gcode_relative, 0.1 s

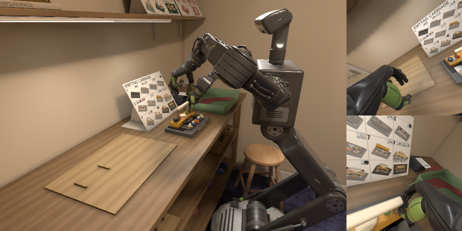R 456 -227 77, 19 12 -97, 53 -85 0, 20, tips 15 30 124, 24 64 125, 6 65 125, -10 41 57, -22 41 52. L 394 191 304, -1 0 -100, -100 1 1, 31, tips 15 -23 124, 24 -69 125, 6 -70 125, -10 -40 66, -21 -39 60. Base. Camera 149 1107 574, 28 -89 -37, -96 -29 -1

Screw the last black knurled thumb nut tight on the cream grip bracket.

T1 G91 G1 X0.0 Y0.0 Z0.0 A0.1 B0.1 C-0.4 S5.0
T1 M100 (thumb) -0.1 -2.1 0.5
T1 M100 (index) 0.4 1.3 0.5
T2 G91 G1 X0.0 Y0.0 Z0.0 A0.0 B0.0 C0.0 S31.5
